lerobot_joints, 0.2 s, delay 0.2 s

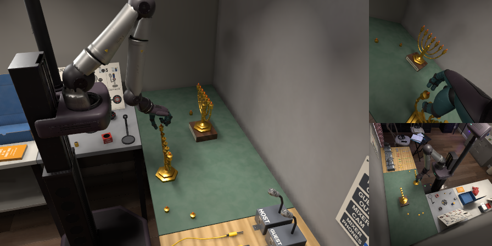R joints -9 48 -8 144 -17 -54 4, 369 57 232, 7 2 -100, 95 30 7, 36, tips 15 21 125, 23 73 125, 6 72 126, -10 40 65, -21 40 59. Torso joints 884. Base. Camera 205 -1036 1024, 20 79 -58, 97 -24 0
{"j1.pos": -9.3, "j2.pos": 48.5, "j3.pos": -7.9, "j4.pos": 143.7, "j5.pos": -16.7, "j6.pos": -54.3, "j7.pos": 3.6, "grip.pos": 38, "thumb_x.pos": 14.6, "thumb_y.pos": 21.4, "thumb_z.pos": 124.7, "index_x.pos": 23.4, "index_y.pos": 72.6, "index_z.pos": 125.1, "middle_x.pos": 6.4, "middle_y.pos": 72.4, "middle_z.pos": 125.6, "ring_x.pos": -9.7, "ring_y.pos": 40.4, "ring_z.pos": 64.6, "little_x.pos": -21.3, "little_y.pos": 39.9, "little_z.pos": 58.6, "t1.pos": 883.6, "forward.pos": 0.0, "left.pos": 0.0, "turn_left.pos": 0.0}

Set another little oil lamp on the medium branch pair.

{"j1.pos": 0.0, "j2.pos": 30.8, "j3.pos": -12.2, "j4.pos": 148.6, "j5.pos": -28.7, "j6.pos": -42.3, "j7.pos": 9.3, "grip.pos": 38, "thumb_x.pos": 14.7, "thumb_y.pos": 21.4, "thumb_z.pos": 124.7, "index_x.pos": 23.7, "index_y.pos": 73.1, "index_z.pos": 125.1, "middle_x.pos": 6.4, "middle_y.pos": 72.4, "middle_z.pos": 125.6, "ring_x.pos": -9.7, "ring_y.pos": 40.4, "ring_z.pos": 65.9, "little_x.pos": -21.3, "little_y.pos": 38.9, "little_z.pos": 59.6, "t1.pos": 883.6, "forward.pos": 0.0, "left.pos": 0.0, "turn_left.pos": 0.0}
